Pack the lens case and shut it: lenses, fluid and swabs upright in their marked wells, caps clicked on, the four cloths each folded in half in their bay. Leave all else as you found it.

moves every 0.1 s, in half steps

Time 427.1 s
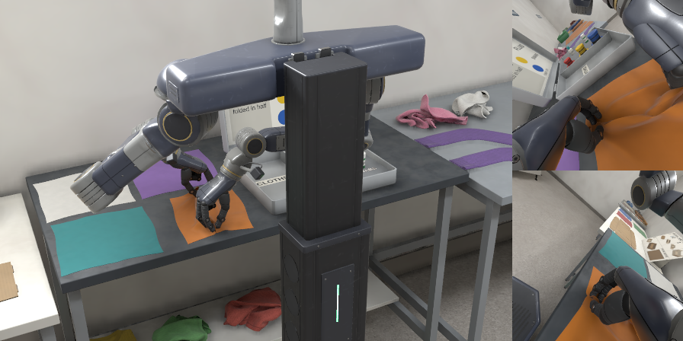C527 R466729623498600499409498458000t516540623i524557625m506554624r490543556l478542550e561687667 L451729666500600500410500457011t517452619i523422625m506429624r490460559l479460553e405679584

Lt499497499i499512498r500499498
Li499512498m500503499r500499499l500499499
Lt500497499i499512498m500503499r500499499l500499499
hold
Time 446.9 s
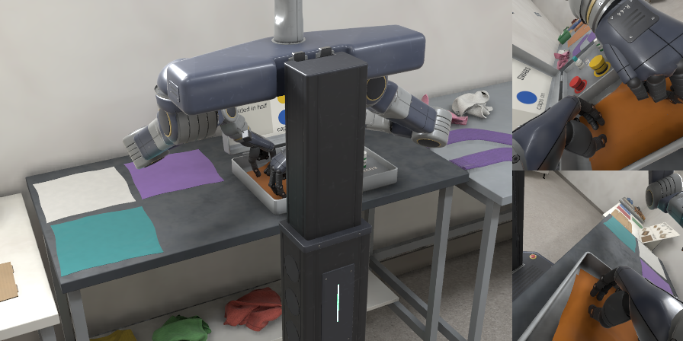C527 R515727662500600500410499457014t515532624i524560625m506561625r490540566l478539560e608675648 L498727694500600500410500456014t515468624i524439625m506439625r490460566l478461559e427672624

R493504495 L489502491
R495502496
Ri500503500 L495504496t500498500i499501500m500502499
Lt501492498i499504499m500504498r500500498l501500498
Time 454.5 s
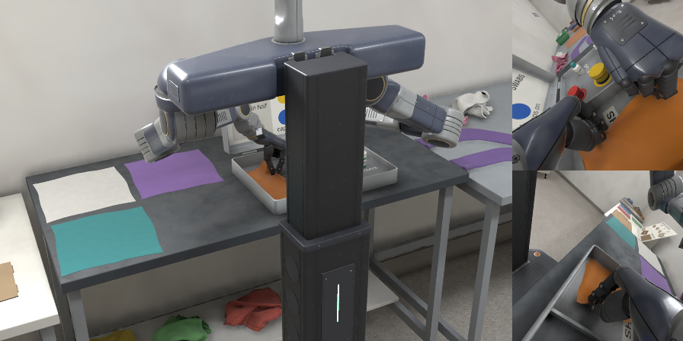C527 R525727665499600500410499457000t514536625i524547625m505550626r490541557l478541552e614673641 L508727696499600499410499457000t515463625i525453625m507451626r490458557l479460552e433671628

R499492497 L497492497r500499499l500499499
R497488497r500501499 L497488497r500499499
R497486497r499501499 L499486497l500499499
R497486497499500497500 L497484497
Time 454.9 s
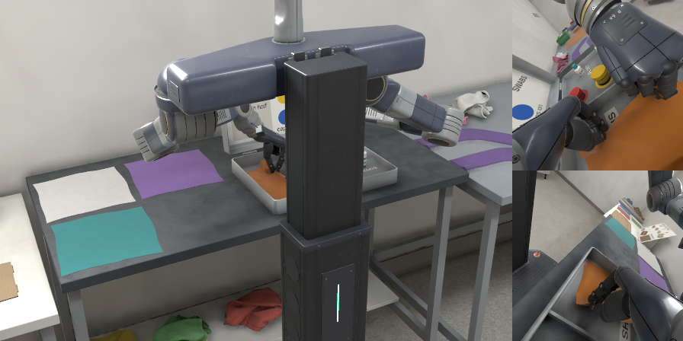C527 R525724665499600500410500457000t515536625i524547625m505550626r490542556l478542551e614672642 L508724695499600499410499457000t515463625i525453625m507451626r490457556l478459551e433670628

R499488497r500501499 L496486498
R499488497 L496488498
R499490497 L499488497
R499494497
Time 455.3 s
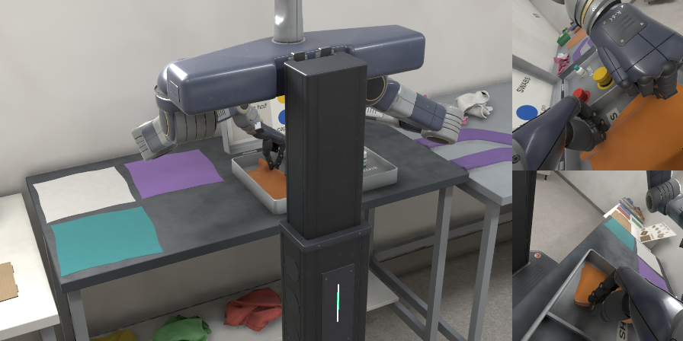C527 R524722665500600500410500457000t515536625i524547625m505550626r490543556l478542551e614671643 L507722695499600499410499457000t515463625i525453625m507451626r490457556l478458551e432669629

R499496497 L499494497
R499496497500502500500
R499498497 L499498497
hold
hold
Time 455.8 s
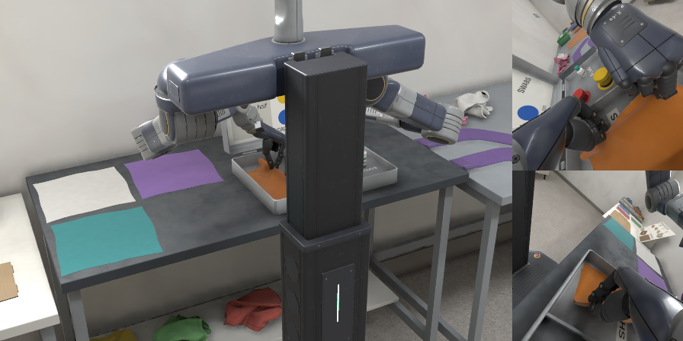C527 R524722665500600499409500458000t515536625i524547625m505550626r490543556l478542551e614671643 L507722695499600499410499457000t515463625i525453625m507451626r490457556l478458551e432669629

R497496497 L499496497501498503500
R493494495 L498492495
R489490491 L496486494500500500500
R487488490 L493482495
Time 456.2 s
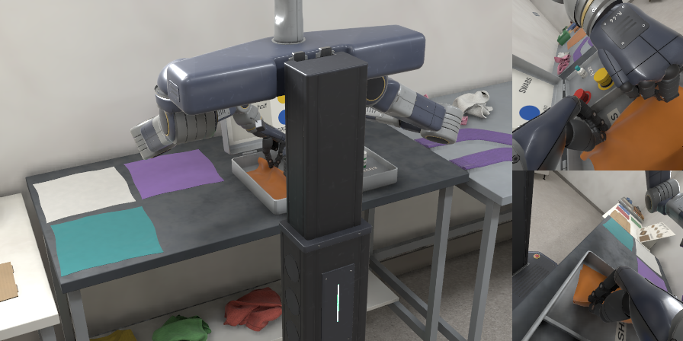C527 R523721664500600499409500458000t515536625i524547625m505550626r490543556l478542551e613672644 L507720695498600500410498457000t515463625i525453625m507451626r490457556l478458551e431668629

R485486489 L493480495
R485486489501498503500 L492482494
R484484491 L490482493
R482484490e494494519 L490482493
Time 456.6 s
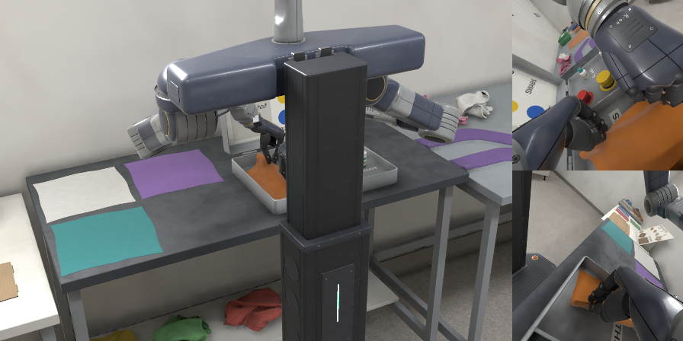C527 R520718663499600500410499457000t515536625i524547625m505550626r490543556l478542551e612672646 L505716694499600500410499457000t515463625i525453625m507451626r490457556l478458551e429667628

R483486489 L490484493
R485486489 L490484493
R485484489 L488484493
R485484489 L487486490
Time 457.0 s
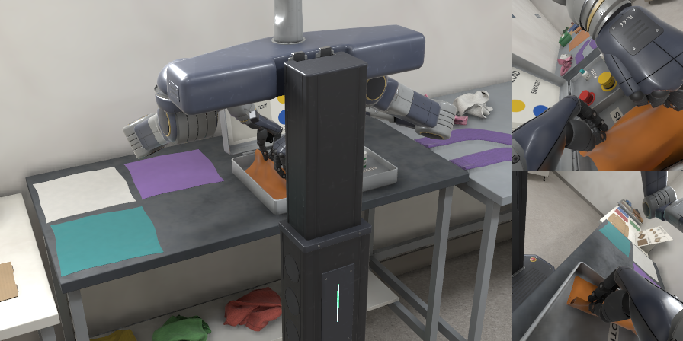C527 R516714661499600500410499457000t515537625i524547625m505549626r490543556l478542551e611671650 L503713693499600500410499457000t515463625i525453625m507451626r490457556l478458551e427666627

R484484491 L485486489e484490496
R484486491 L484486491
R483486489 L484488491
R483486489 L484490491
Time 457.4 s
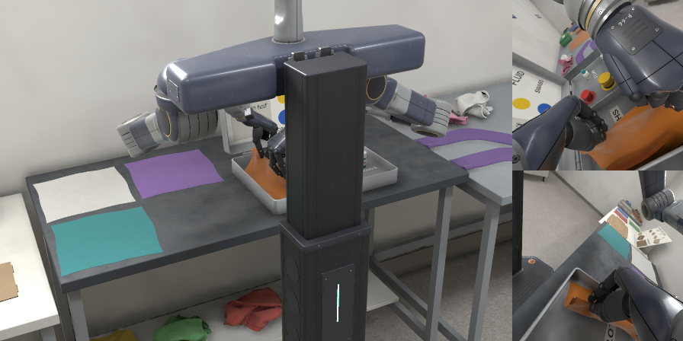C527 R513711659499600500410499457000t515537625i524547625m505548626r490543556l478542551e608671653 L500710692499600500410498457000t515463625i525453625m507451626r490457556l478458551e424665626

R483486489 L484490491
R483488489 L482490490
R482490490 L482490490
R481490490 L484490491
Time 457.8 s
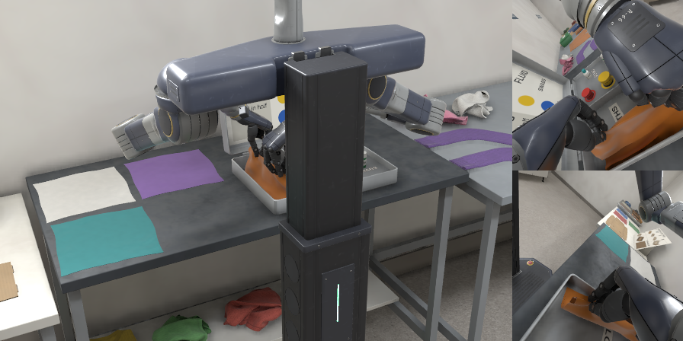C527 R509709658499600500410499457000t515537625i524547625m505548626r490543556l478542551e606671657 L496709690499600500410499457000t515463625i525453625m507451626r490457556l478458551e421665624

R481490488 L482492490
R481492488 L482494490
R483494489 L485494489
R487496490 L487494490
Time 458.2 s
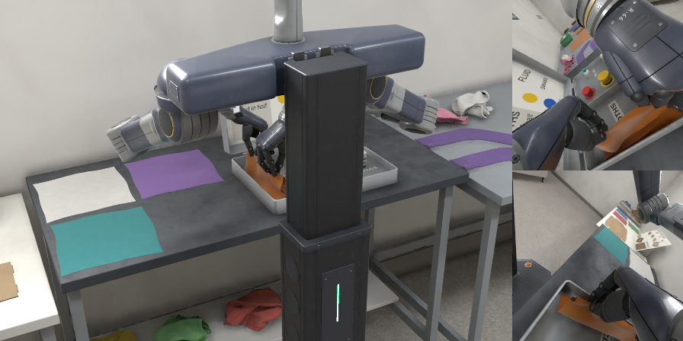C527 R505707656499600500410499457000t515537625i524547625m505548626r490543556l478542551e602672660 L493707688499600500410499457000t515463625i525452625m507451626r490457556l478458551e419665622

R490496493 L490496493
R492496494 L493498495
hold
hold
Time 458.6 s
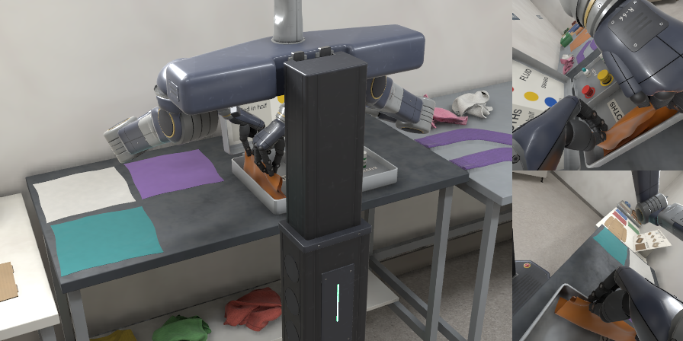C527 R503707655499600500410499457000t515537625i524547625m505548625r490543556l478542551e601672661 L491707688499600499410498457000t515463625i525453625m507451626r490457556l478458551e418666621

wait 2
R501498498 L498496499
R499494497 L498492499
R499490497 L497488497
R500488496 L497486497
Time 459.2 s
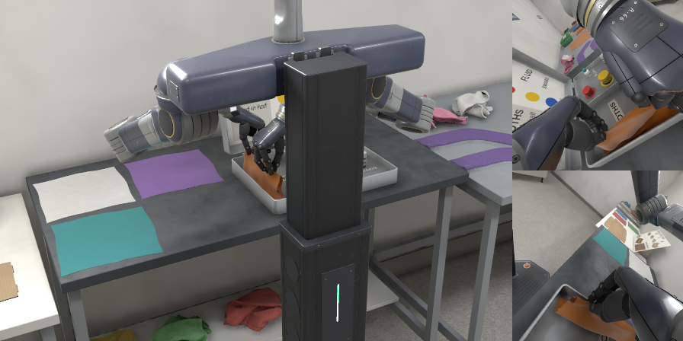C527 R503706655499600500410499457000t515537625i524547625m505548625r490543556l478542551e601671662 L491706688499600500410499457000t515463625i525452625m507451626r490457556l478458551e417665621

R498488495 L495486496
R495488496 L493488495
R495490496 L493490497501502498500
R496494494 L493492497
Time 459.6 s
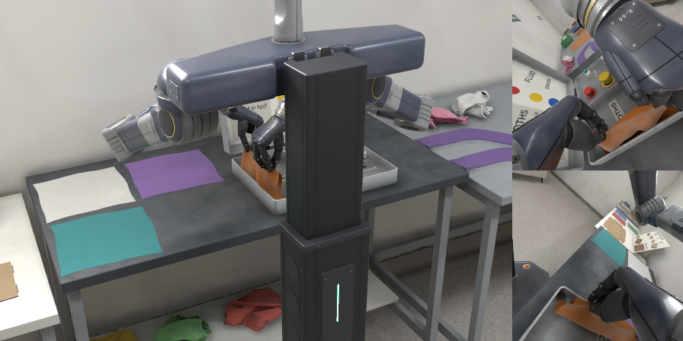C527 R503703655499600500410499457000t515537625i524547625m505548625r490543556l478542551e600671663 L490703687499600500410499457000t515463625i525452625m507451626r490457556l478458551e416664621

R496496494 L492496494
R493496495501502498500 L490496493
R492498494 L490498493e491494496
R492498492500500500500 L490498493
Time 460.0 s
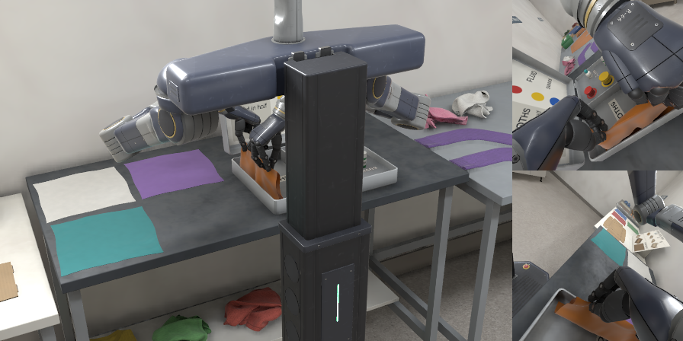C527 R501703654500600500410500457000t515537625i524547625m505548625r490543556l478542551e598671665 L488703686499600500409499458000t515463625i525452625m507451626r490457556l478458551e415664619

L492498494
R498498495
L499500497
R499500497
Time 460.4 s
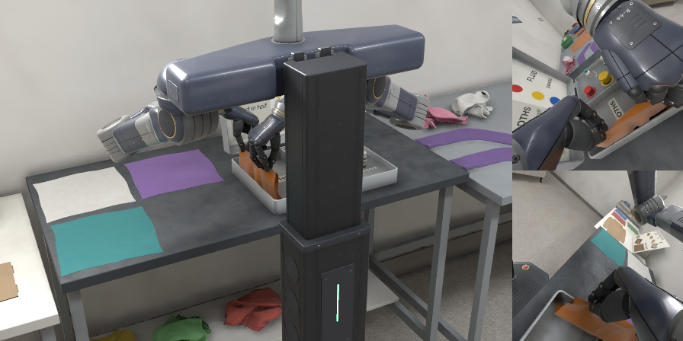C527 R501703654500600500410500457000t515537625i524547625m505548625r490543556l478542551e597671665 L487703686499600500409499458000t515463625i525452625m507451626r490457556l478458551e414664619

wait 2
L499498497
hold
R502504496 L499504497
R502510496 L501510498
R503514499 L501514498
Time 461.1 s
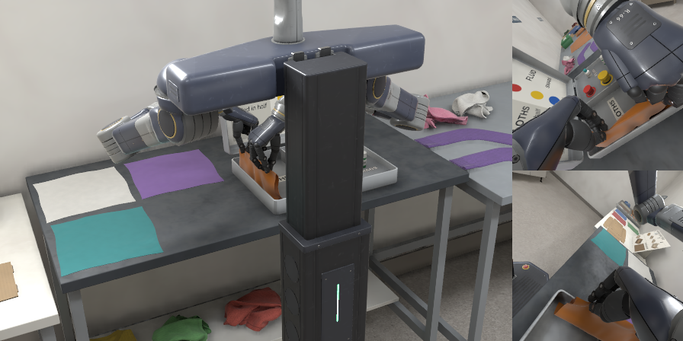C527 R501704654500600500410500457000t515537625i524547625m505548626r490543556l478542551e598671665 L487704686499600500409499458000t515463625i525452625m507451626r490457556l478458551e414665618

R504516500 L503516499500498500500
R510516502 L507516503
R514514504 L511514505
R517512505 L516512504
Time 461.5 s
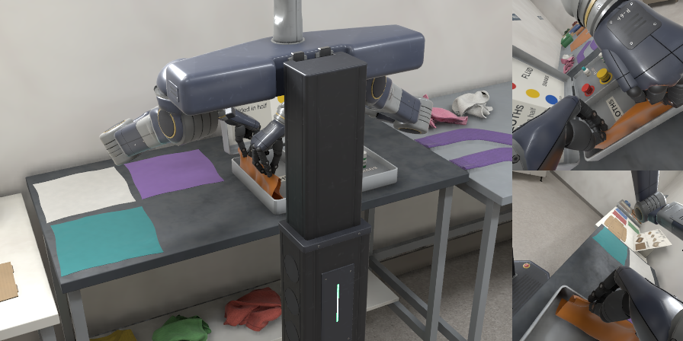C527 R503707655500600500410500457000t515537625i524547625m505548626r490543556l478542551e600672662 L488707687499600499410499457000t515463625i525452625m507451626r490457556l478458551e416666619

R519512506 L519512506
R517512505 L518512508
R517514505 L517512507
R517514505 L516512504
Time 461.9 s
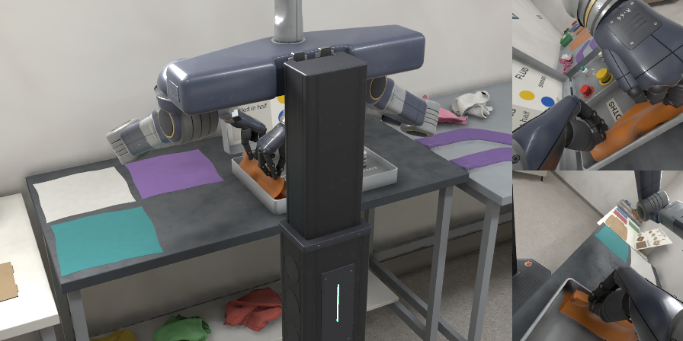C527 R507711657499600500410499457000t515537625i524547625m505548625r490543556l478542551e604673657 L493710689499600499410499457000t515463625i525452625m507451626r490457556l478458551e419667621

R516514504 L516512504
R516514504e514494488 L517514507
R517512505 L515514506
R517514505 L516514504
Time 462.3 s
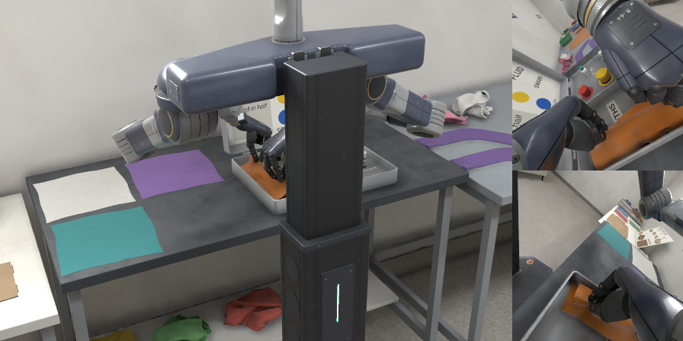C527 R510714658500600500410499457000t515537625i524547625m505548626r490543556l478542551e607672654 L496714690499600499410499457000t515463625i525452625m507451626r490457556l478458551e422668623

R516514504 L516514504
R516514504 L516514504
R516514504 L515514506
R514514504 L515512506
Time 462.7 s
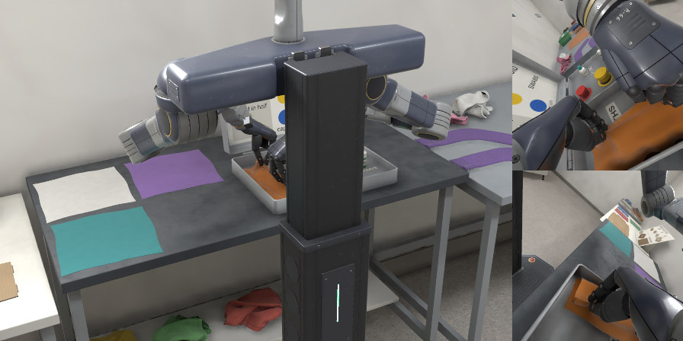C527 R514717660499600500410499457000t515537625i524547625m505548625r490543556l478542551e609672651 L500717692499600499410499457000t515463625i525452625m507451626r490457556l478458551e425669625

R516514504 L513514505
R516516504 L513514505
R516516504 L514514504e512496512
R512512503 L514512504e511496511
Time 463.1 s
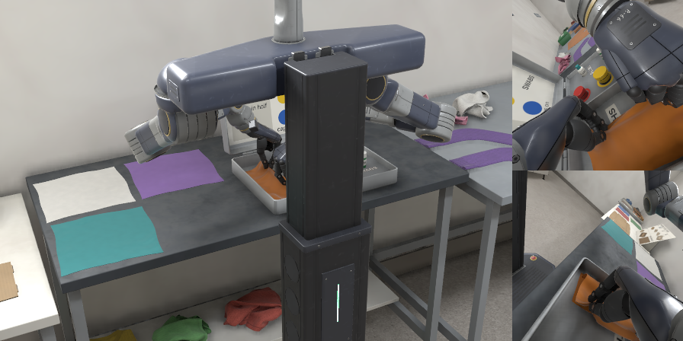C527 R517721662499600500410499457000t515537625i524547625m505548625r490543556l478542551e611672647 L503721693499600499410499457000t515463625i525452625m507451626r490457556l478458551e428669626

R510510502 L509510504
R508508501 L506506502
R504504500 L504504500
hold
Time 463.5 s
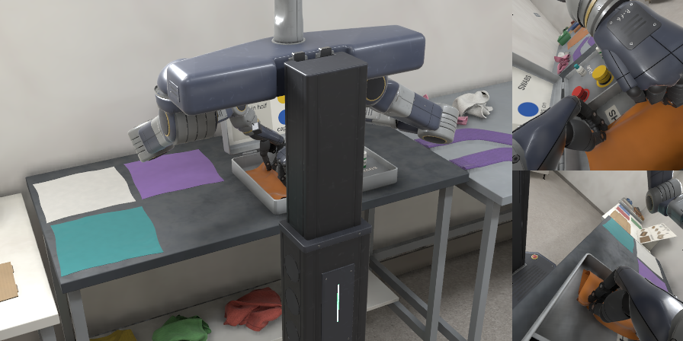C527 R519723663500600500410500457000t515537625i524547625m505548625r490543556l478542551e612672646 L505723695499600500410499457000t515463625i525452625m507451626r490457556l478458551e430669627

hold
hold
R503500499
R504500500 L500498500
R507500499 L502500501
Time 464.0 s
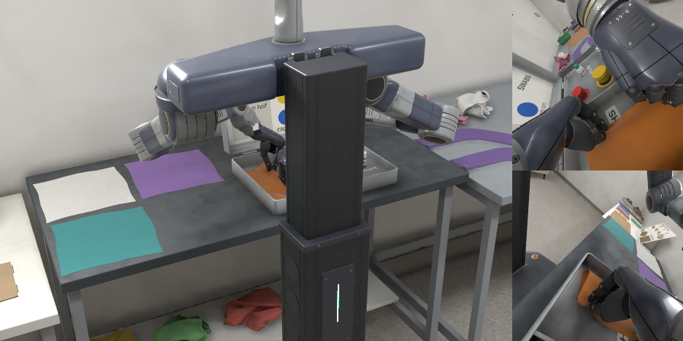C527 R520723663500600500410499457000t515537625i524547625m505548625r490543556l478542551e612672646 L505723695499600500410499457000t515463625i525452625m507451626r490457556l478458551e430669628

R509500499 L504500500
R510500502 L504500500
R510500502 L502500501500502500500
R510500502 L502500501
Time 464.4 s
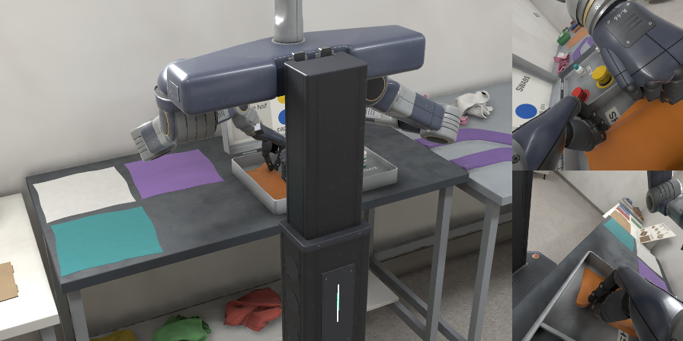C527 R522723664499600500410499457000t515537625i524547625m505548626r490543556l478542551e613672644 L507723695499600499410499457000t515463625i525452625m507451626r490457556l478458551e432669628

R510502502 L504500502
R508502501 L504500502
R509500499 L503498499
L501498498
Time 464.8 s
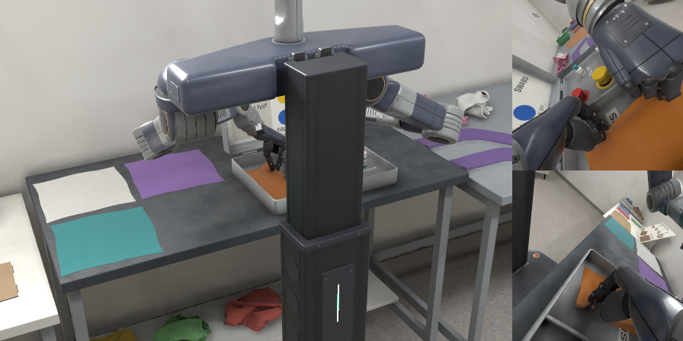C527 R524723665499600500410499457000t515537625i524547625m505548626r490543556l478542551e614671643 L508723695499600499409499457000t515463625i526452625m507452626r490457556l478458551e433669629

R503500497 L500498500
hold
R501500498
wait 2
Rt502521492
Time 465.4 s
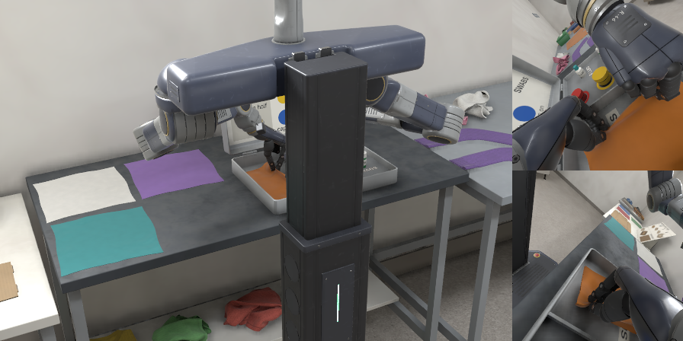C527 R524724665499600500410499457000t515537625i524547625m505548626r490543556l478542551e614671643 L508723696499600499409499458000t515463625i526452625m507452626r490457556l478458551e433669629

Rt501514495i498499499m501498497r500499502l500499501 Lt501486495i497502499m498503497r500501502l500501501
Rt500500498i500510501m502510499r500498507l501498505 Lt500500498i499491501m499491499r500502506l501502505
Rt500491499i500514500m502518500r500498506 Lt500510499i499483501m500482500l500501506
Rt501488500i501519501m501518501l501499507 Lt500513500i500482501m500482500l501502507
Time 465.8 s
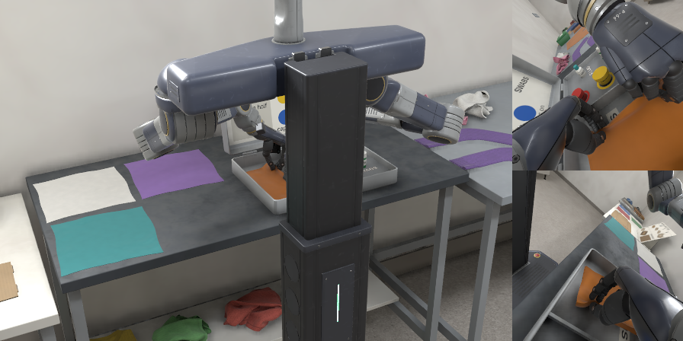C527 R525724665500600500410500457010t515534624i524556625m507561625r490541562l479540556e614671643 L508723696499600500409499457010t515466624i524441626m507440625r490459561l478460556e433669629

Ri500515500r500500502 Li499487499r500500502
Ri500508500m500504500r500500502l500499502 Li499495499m500496499r500500502
Rl500500501 Lr500500502
Rr500500502 Lm500501500r500500502
Rr500500502 Lr500500502
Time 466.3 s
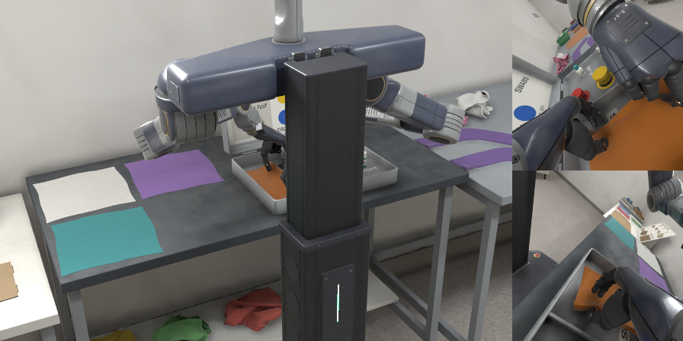C527 R525724665500600500410500457027t515526625i524568625m507568625r490541565l479539559e614671643 L508723696499600499409499458027t515474625i524433625m507433625r490460564l479461559e433669629

Lr500500502
Rt500501500
hold
Rr500500501
hold
R499496497t500499500 Lm500499500
R499490497 L499490497
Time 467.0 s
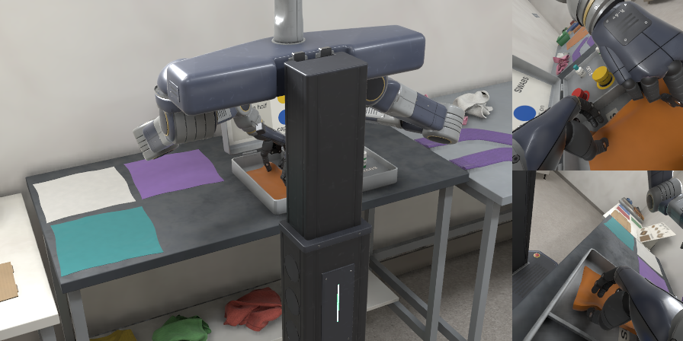C527 R524723665500600500410500457027t515526625i524568625m507568625r490540566l479539559e614671643 L508723696499600499409499458027t515474625i524433625m506433625r490460566l479461559e433669629

R499482497t500498500i500501500m500501500 L499482497t500501500i500499500m500498500
R499472497 L499472497
R497466497500498500500t500498500i500502500m500502500 L498466495t500502500i500497500m500498500
R495466496 L496466494502498501500
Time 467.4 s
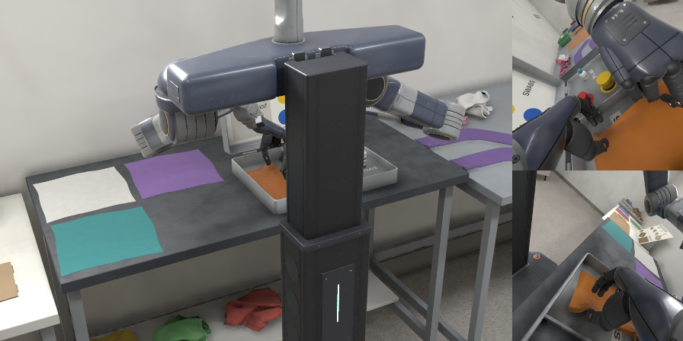C527 R524717665499600500410499457030t515524625i524569625m507569625r490540566l479539559e615669644 L507717696499600500410499457030t515476625i524431625m506431625r490460566l479461559e432667629

R493468495t500498500i500503500m500503500 L494468493t500503500i500497500m500497500
R487468490t500498500e499486519 L489468491m500498500
R480470485t500497500i500503500m500503500 L481470488t500503500i500497500m500497500
R473472482 L474472485i500498500
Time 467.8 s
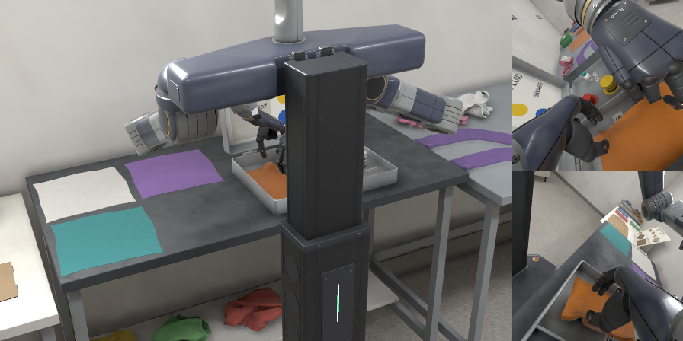C527 R521710663500600500410500457036t515522625i524572625m507572625r490540566l479539559e614667648 L504711694499600500410499457036t515478625i524428625m507428625r490460566l479461559e428665629

R469476480t500497500i500502500m500502500 L469476480t500502500i500498500m500498500
R467480480 L469480480e472492488
R469484480i500501500 L470484483t500502500i500499500m500499500
R478490484 L478488486t500501500
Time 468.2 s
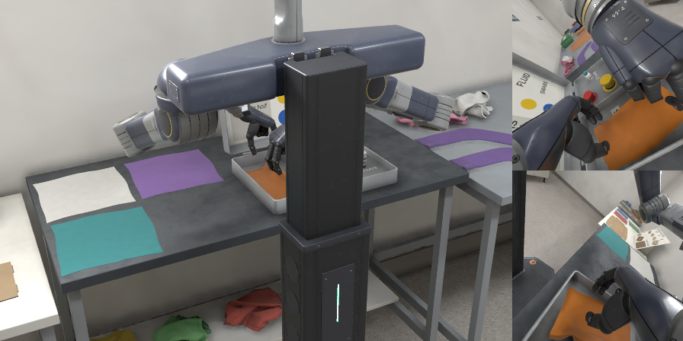C527 R514706659500600500410500457039t515520625i524574625m507574625r490540566l479539559e610667654 L498707691499600500410499457039t515480625i524426625m507426625r490460566l479461559e422664626

R485494489 L485492489
R492496492 L492496492
hold
hold
hold
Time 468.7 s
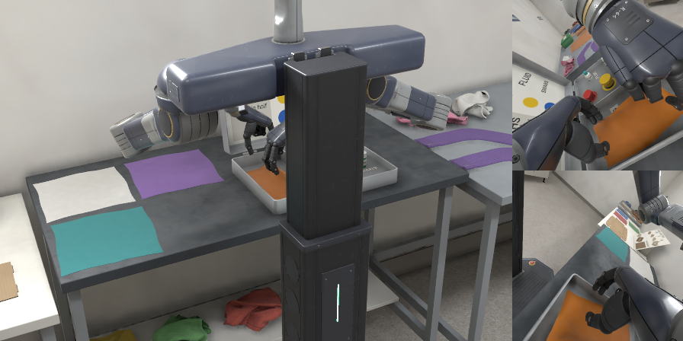C527 R513706658500600500410500457040t515520625i524574625m507574625r490540566l479539559e609668656 L496706690499600500410499457040t515480625i524426625m507426625r490460566l479461559e420664624

R500506500t500501500i500499500m500499500 L500506500t500499500i500501500m500501500
R502512501501500498500t500504500i500496500m500496500 L500512504t500496500i500503500m500504500
R503516503t500505500i500498500m500498500r500500499 L501516507501500498500t500496499i500501500m500502499
R505522504501500498500i500497500m500497500r499500500 L502520510502500496500t500491499i500503500m500504499r500500498l500499499
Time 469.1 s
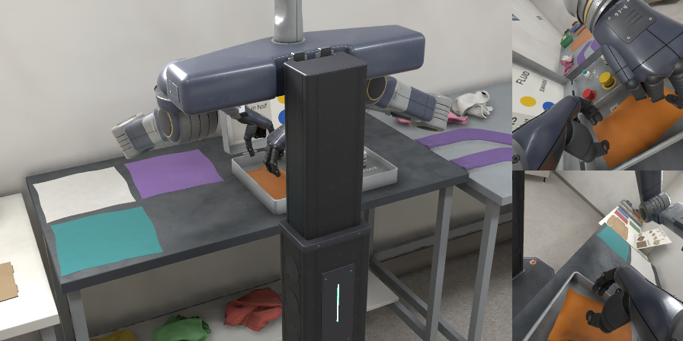C527 R513708659500600500410500457034t515523625i524571625m507571625r490540566l479539559e609668655 L497708691499600500410500457034t515478624i524428625m507429625r490460566l479461559e422665624

R505526504502502496500t500501500i500499500m500499500 L503524508502500496500t500495500i500504500m500505500r500500501l500500501
R503526503t500505499i499497500m499496499r500500499l500500499 L501526507502502496500m500504500r500500501l500500501
R501528503503500497500t500503500i500497500m500497500r501500500l500499500 L502528505502502496500t500498501i500504501m500504501
R502528501t500504500i500495500m500495500 L500528504502500496500t500497500i500504500m500504500
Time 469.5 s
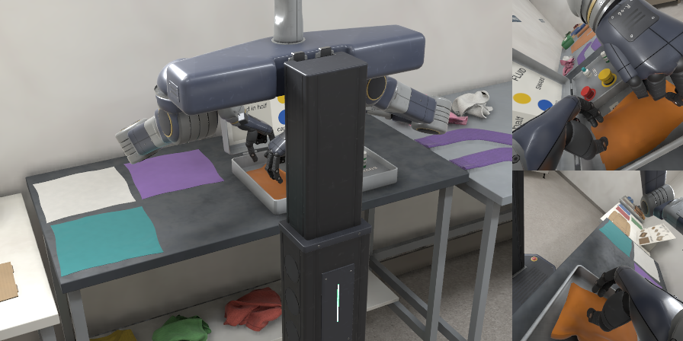C527 R514715660503600501410503457027t515527624i523569625m506568625r490540565l479539559e609670654 L498715693502600501409502458025t515473624i524432625m507433625r490460566l479461560e424669624

R502528501501500498500t500503500i500495500r500500501l500500501 L499528502t500496500i500505500m500504500
R501528498501500498500t500504500i500495500m500495500 L500526500501500498500t500498500i500502500m500501500
R499528497t500502500i500498500m500498500 L499528497t500494498i500503499m500502499r500500499l500500499
R499528497t500505499i500498499m500498499r500500499l501500499e498504499 L499528497t500498500i500503500m500502500r499500500e503506497
